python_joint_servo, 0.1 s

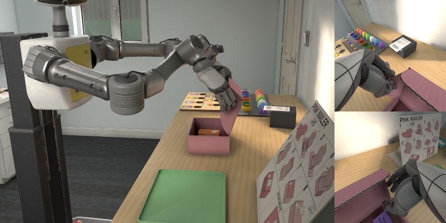R joints 71 39 -57 107 47 -104 134, 718 -93 1031, 23 36 -90, 58 -80 -18, 33, tips 15 26 134, 25 79 135, 7 71 135, -11 71 131. L joints 78 42 -68 105 53 -103 146, 726 113 1024, 28 -29 -91, -43 -89 15, 0, tips 17 -43 133, 26 -56 135, 8 -56 135, -11 -55 131. Torso joints 694. Base. Camera 755 -1296 1347, -20 94 -28, 98 20 -3
right.servo_j([1.236, 0.687, -1.002, 1.859, 0.827, -1.809, 2.335])
right.gripper.move(0.033)
right.move_thumb(0.015, 0.026, 0.134)
right.move_index(0.025, 0.079, 0.135)
right.move_middle(0.007, 0.071, 0.135)
right.move_ring(-0.011, 0.071, 0.131)
left.servo_j([1.354, 0.737, -1.182, 1.830, 0.924, -1.793, 2.545])
left.gripper.move(0.000)
left.move_thumb(0.017, -0.043, 0.133)
left.move_index(0.026, -0.056, 0.135)
left.move_middle(0.008, -0.056, 0.135)
left.move_ring(-0.011, -0.055, 0.131)
torso.move(0.694)
base.move(0.000, 0.000, 0.000)

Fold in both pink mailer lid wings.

right.servo_j([1.215, 0.720, -0.979, 1.897, 0.846, -1.761, 2.272])
right.gripper.move(0.048)
right.move_thumb(0.014, 0.018, 0.134)
right.move_index(0.023, 0.088, 0.132)
right.move_middle(0.007, 0.082, 0.135)
right.move_ring(-0.011, 0.082, 0.131)
left.servo_j([1.356, 0.735, -1.181, 1.829, 0.928, -1.790, 2.541])
left.move_thumb(0.019, -0.078, 0.114)
left.move_index(0.021, -0.037, 0.125)
left.move_middle(0.006, -0.047, 0.131)
left.move_ring(-0.011, -0.049, 0.129)
